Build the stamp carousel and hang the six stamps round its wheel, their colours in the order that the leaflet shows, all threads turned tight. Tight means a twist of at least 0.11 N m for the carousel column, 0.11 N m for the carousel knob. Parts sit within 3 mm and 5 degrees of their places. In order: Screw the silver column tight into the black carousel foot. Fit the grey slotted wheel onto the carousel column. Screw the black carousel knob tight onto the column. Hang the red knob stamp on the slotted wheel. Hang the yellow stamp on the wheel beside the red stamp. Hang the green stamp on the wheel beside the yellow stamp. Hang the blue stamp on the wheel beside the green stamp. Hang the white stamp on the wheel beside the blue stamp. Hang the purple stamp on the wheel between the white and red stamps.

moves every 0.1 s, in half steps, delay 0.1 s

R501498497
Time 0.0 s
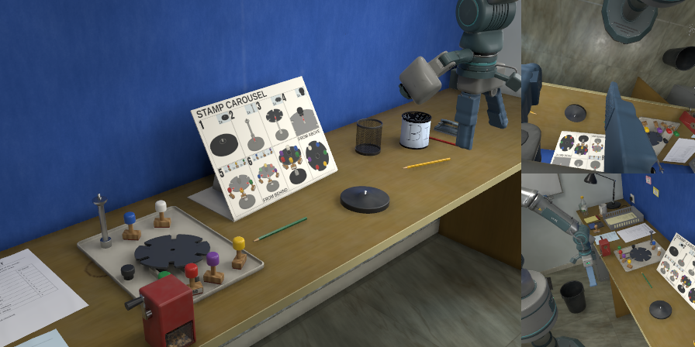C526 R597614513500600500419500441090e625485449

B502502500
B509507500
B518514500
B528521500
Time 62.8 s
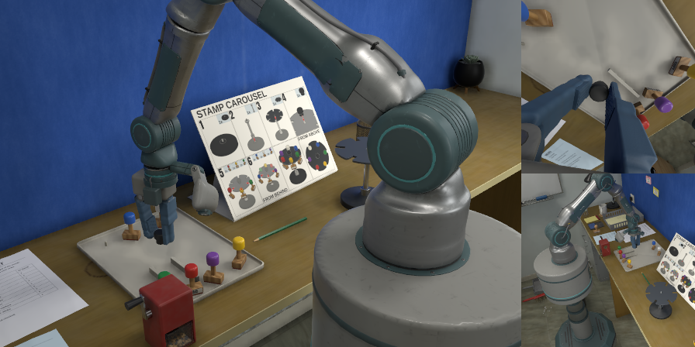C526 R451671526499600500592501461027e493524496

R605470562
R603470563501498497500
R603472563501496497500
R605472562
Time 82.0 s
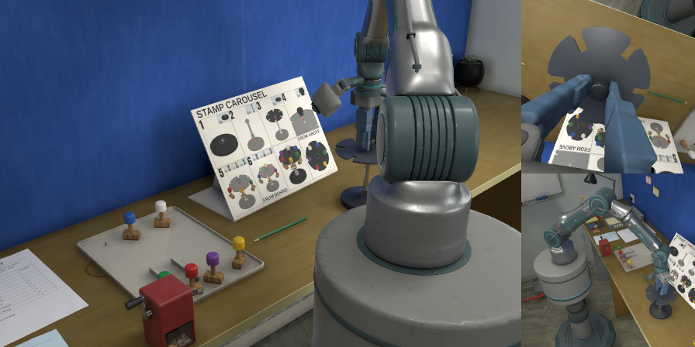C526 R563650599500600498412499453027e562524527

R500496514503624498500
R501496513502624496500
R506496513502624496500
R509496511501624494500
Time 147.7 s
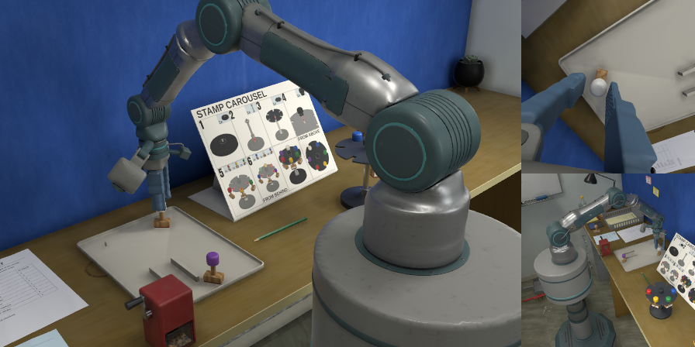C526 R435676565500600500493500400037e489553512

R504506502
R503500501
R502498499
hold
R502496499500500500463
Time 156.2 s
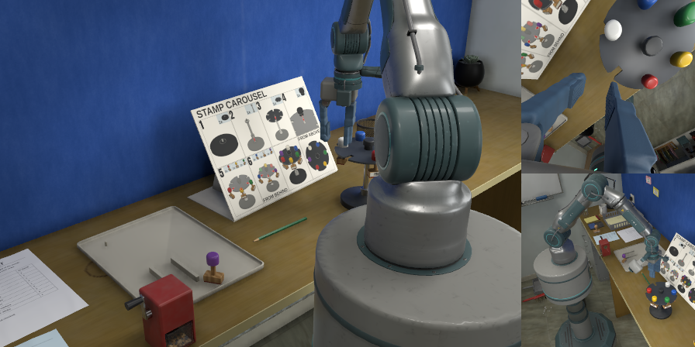C526 R545641579500600501596500474037e552508513

R426510405500476500500
R422516410497476499500
R420518413498476501500
R416520416498476501500
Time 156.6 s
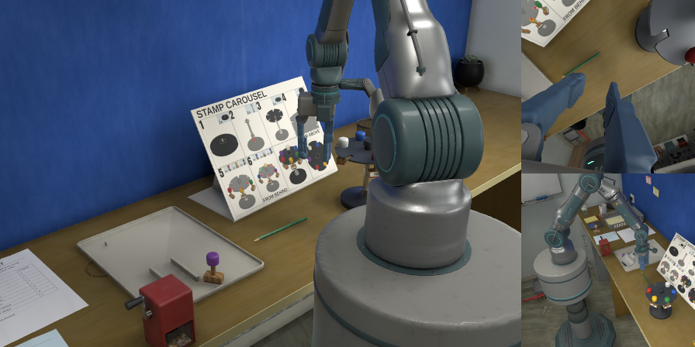C526 R530644562500600500600500491037e543503507

R415520417500476500500
R413520418498476501500
R413522418498476501500
R414522419498476501500
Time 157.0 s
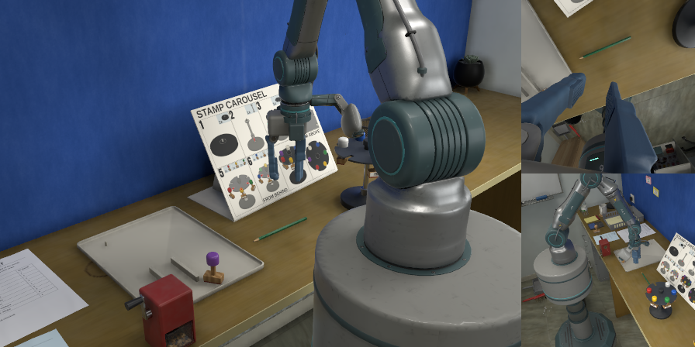C526 R512649546501600500600499507037e532502502

R414522419498476501500
R414520419499476503500
R416522418499478503500
R417522420499478503500
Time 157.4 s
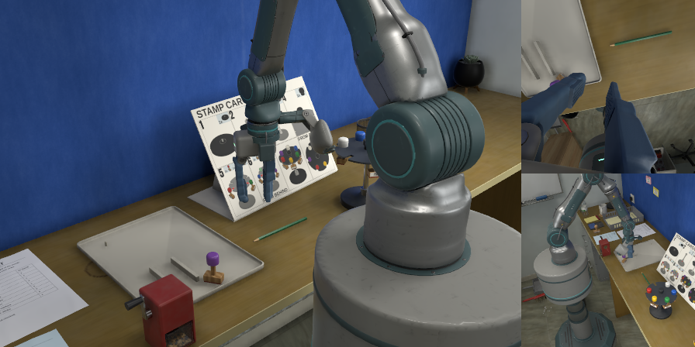C526 R495654530500600500597499523037e520504496

R419522423498478501500
R426520431498480501500
R435518442498482501500
R452522457499486503500
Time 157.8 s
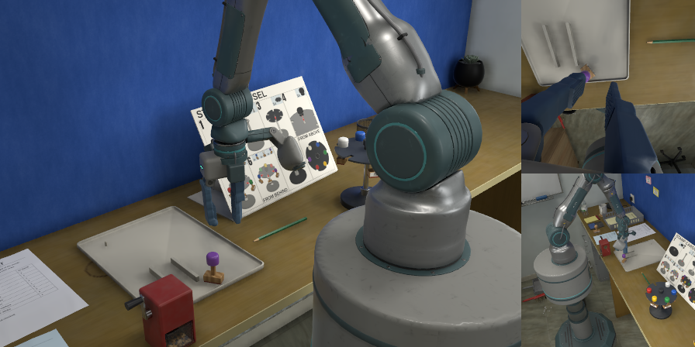C526 R480658516501600500593499537037e508507490

R467528471499490503500
R483526485499494503500
R496520493
R502510499
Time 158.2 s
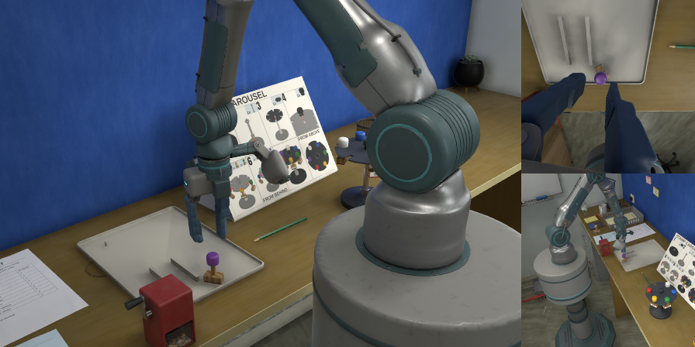C526 R475664512500600500591500542037e502511490

R503502501500500500500
hold
R502498499
hold
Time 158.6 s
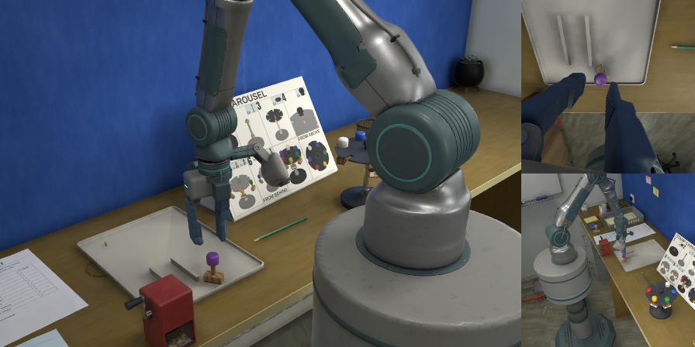C526 R475664512500600500591500542037e502511490

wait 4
R506498501
hold
hold
hold
R502518499
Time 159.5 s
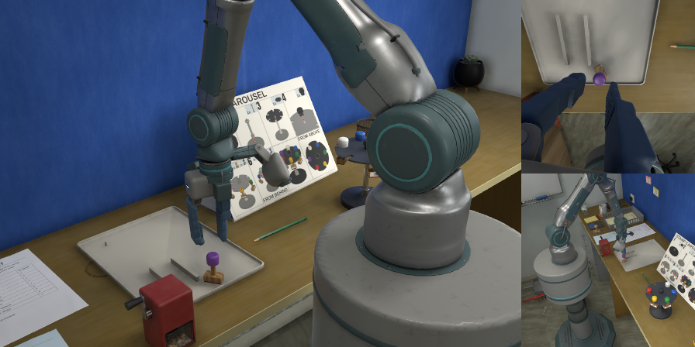C526 R476664512500600500591500542037e502511490

R502538499
R503550498
R502544499
R498534497
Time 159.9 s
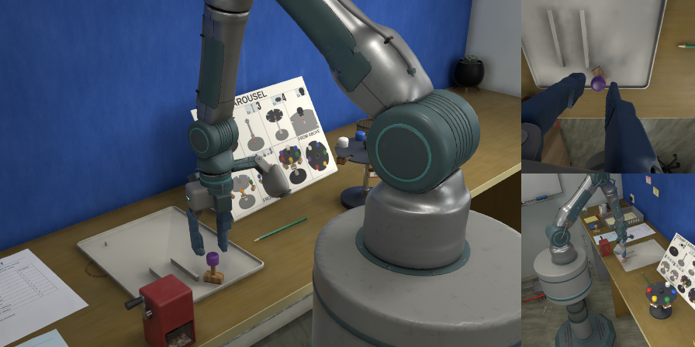C526 R476673512500600500591500542037e498518494

R493524497
R495514496
R501508497
hold
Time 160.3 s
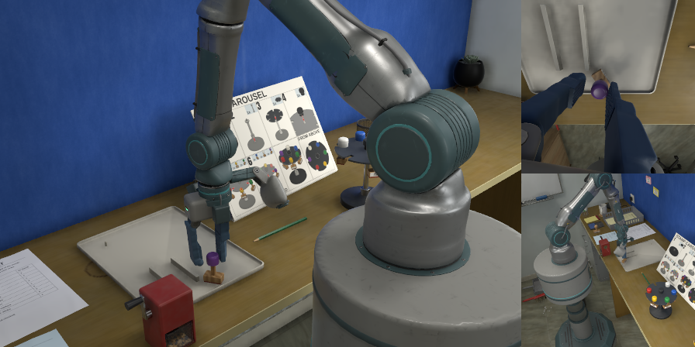C526 R475677511500600500591500542037e495521495

hold
hold
R502498499500500500463
hold
hold
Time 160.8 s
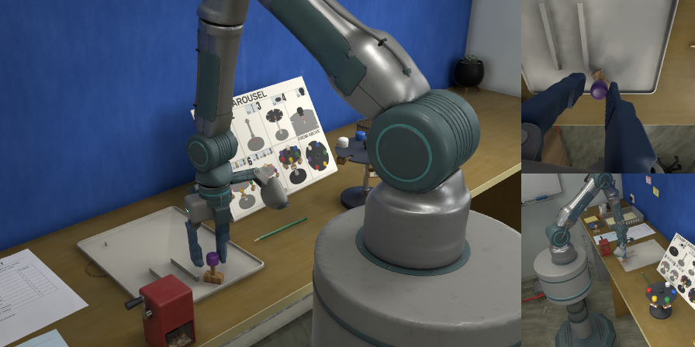C526 R475677511500600500591500542036e495522495

hold
hold
hold
hold
hold
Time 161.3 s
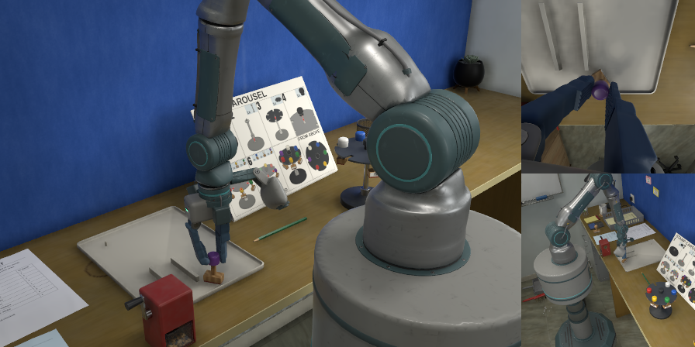C526 R475677511500600500591500542024e495521495

R506472506501508502500
R514448515501520502500
R535440537500556500500
R557454561500592500500
R570468577500614500500
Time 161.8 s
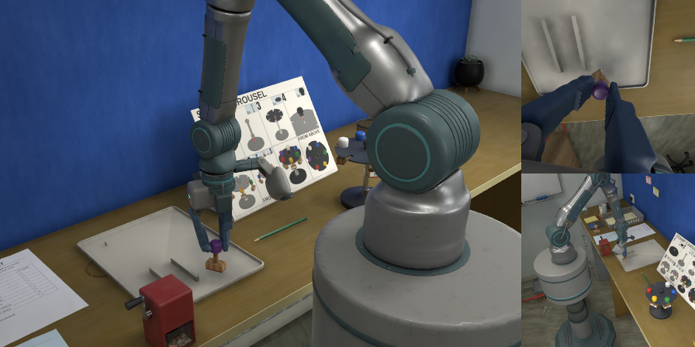C526 R479669516500600500599500517024e504514496

R572472577500618500500
R571474576499618498500
R570474577501618497500
R571474578502618499500
